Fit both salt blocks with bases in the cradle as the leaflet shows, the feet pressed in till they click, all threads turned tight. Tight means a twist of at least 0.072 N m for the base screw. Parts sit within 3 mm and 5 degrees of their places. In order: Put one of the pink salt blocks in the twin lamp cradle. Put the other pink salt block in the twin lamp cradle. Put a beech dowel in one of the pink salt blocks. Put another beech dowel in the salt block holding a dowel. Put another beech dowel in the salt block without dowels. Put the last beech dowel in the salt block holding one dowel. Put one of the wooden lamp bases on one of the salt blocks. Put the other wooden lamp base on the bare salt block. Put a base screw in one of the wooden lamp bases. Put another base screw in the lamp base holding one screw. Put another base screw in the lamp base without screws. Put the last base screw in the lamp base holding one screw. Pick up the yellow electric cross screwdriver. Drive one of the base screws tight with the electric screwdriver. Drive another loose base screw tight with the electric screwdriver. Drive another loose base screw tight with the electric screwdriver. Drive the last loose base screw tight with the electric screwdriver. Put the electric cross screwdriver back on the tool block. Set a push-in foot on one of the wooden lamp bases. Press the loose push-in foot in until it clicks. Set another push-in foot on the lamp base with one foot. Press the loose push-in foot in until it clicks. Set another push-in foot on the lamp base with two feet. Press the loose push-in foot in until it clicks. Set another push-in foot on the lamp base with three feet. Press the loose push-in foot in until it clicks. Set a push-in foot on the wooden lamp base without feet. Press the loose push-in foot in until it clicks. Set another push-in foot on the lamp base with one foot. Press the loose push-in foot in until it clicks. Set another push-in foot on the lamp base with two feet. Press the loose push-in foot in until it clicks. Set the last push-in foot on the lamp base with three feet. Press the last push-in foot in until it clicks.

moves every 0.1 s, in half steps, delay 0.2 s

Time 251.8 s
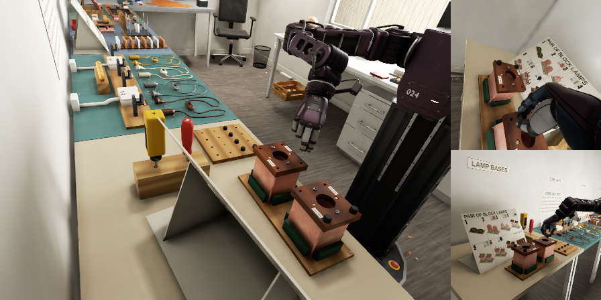C534 R558585379501600500460500408011t512527604i520549606m505554604r492535550l482534546e560543470

R533522432t502507499m500499500l500500499
R522524459t502507498i499494498r500501499
R511520480t502508498m500498500r500501498l500501498
R506512492t502505499i499495498m500500501
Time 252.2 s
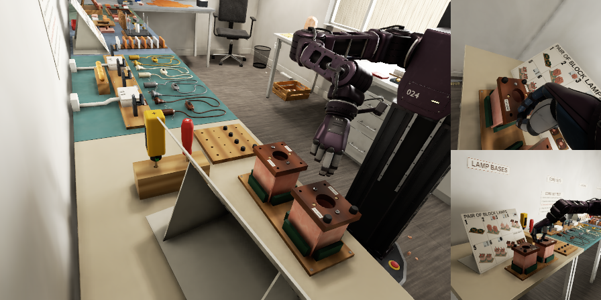C534 R565589363501600500460501409010t512528604i520549606m505553604r492535550l482534545e563545452

Rt501503499m500501500l501500500
Rt502504499i499494498m500500499r500500501
Rt502503499i499496499m500501500r500499501
Rr500499502l500500501
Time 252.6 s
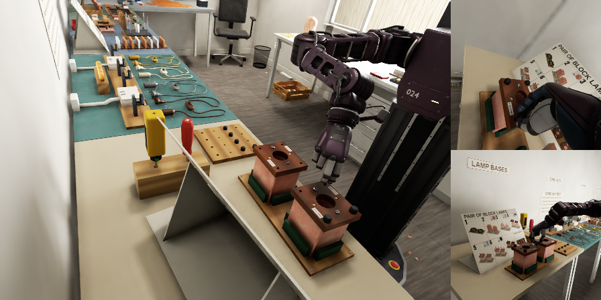C534 R565591361500600500460500409011t512528604i520548605m505553604r492536548l482534544e564547449

R504506501
R506512500t501504499l500500501
R506514500
R504512499
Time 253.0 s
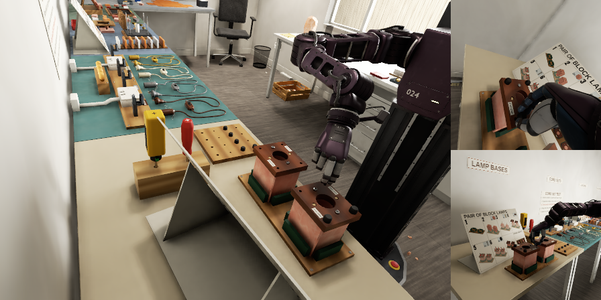C534 R565592361500600500460500408011t513527604i520549606m505554605r492535550l482534545e564547450

R502508499
hold
hold
hold
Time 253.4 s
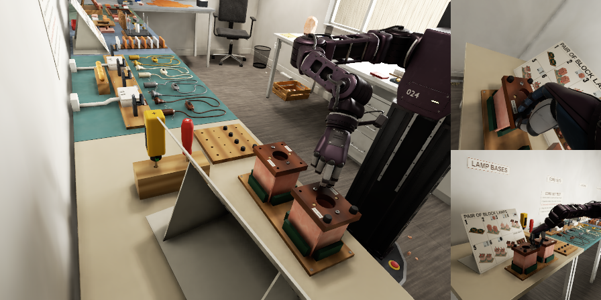C534 R566594361500600500460500408012t513527604i520549606m505554605r492535550l482534546e564548450

Rt500502500i500498500
Rt499500500i500499500
Rt500498500i500502500m500502500
Rt500496500i500504500m500505500
Rt500492499i501512499m500507500r500500501l500500501
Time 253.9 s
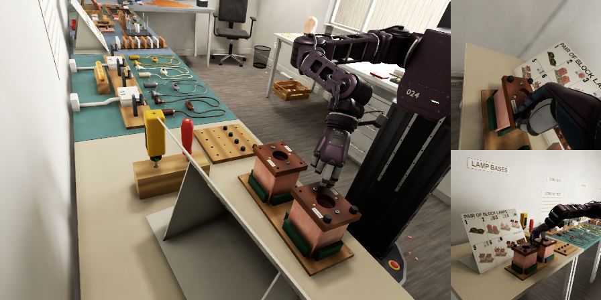C534 R566594361500600500460500408012t513527605i520549606m505554605r492535550l482534546e564548450

Rt500494500i500510500m500503501r500500502l500499502
Rr500500503l500499503
Ri499501500r500500502
R504492499r500500502
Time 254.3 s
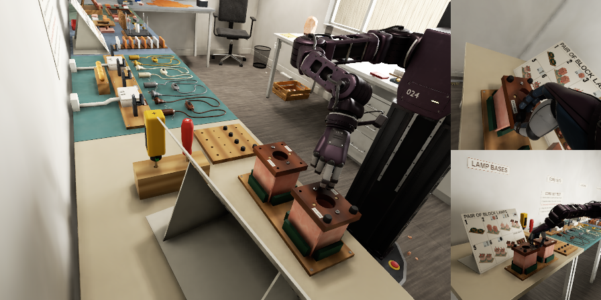C534 R566594361500600500460500409024t512521604i521556606m505560605r492535551l482534546e564548450

R503478497l500500501
R499474488
R492482477m500501500r500499501
R490498474l501500501
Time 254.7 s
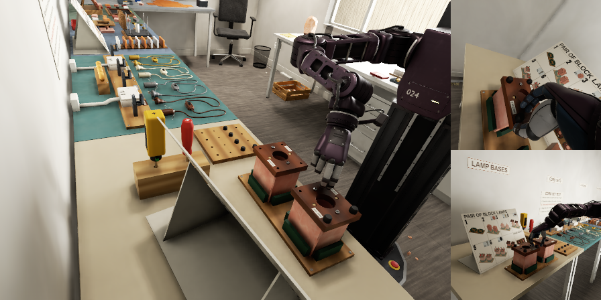C534 R566593361500600500460500409028t512519605i520560606m505559606r492535554l482533549e564548449

R492512479
R497522488
R501526496
R502528499e501508498
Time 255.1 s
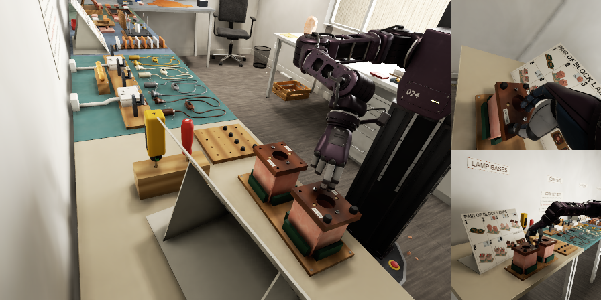C534 R564592357501600500460500408029t512519605i520560606m505560606r492534555l482533550e565547446

Rt500502500
R499526498
hold
hold
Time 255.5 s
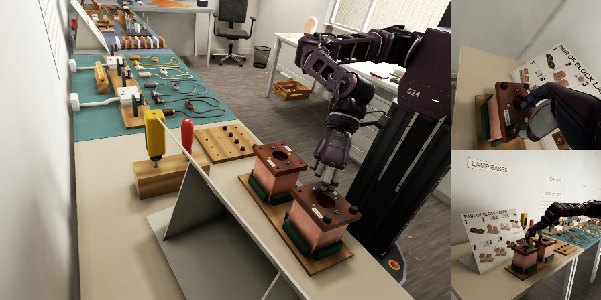C534 R564592356500600500460500408029t512518604i520560606m505560606r492534555l483533550e565547445

R498506499
R498486501t502502501
R494474508
R493468525
R486472552t500499500
